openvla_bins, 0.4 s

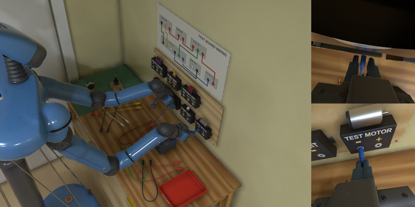R 194 166 1758, 66 16 73, 54 58 -62, 4. L 93 11 1898, 41 47 79, 54 57 -62, 22. Base. Camera 1437, 0 -73 -68

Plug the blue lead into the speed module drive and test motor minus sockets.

128 128 128 128 128 128 60 128 128 128 128 128 128 60 128 128 128
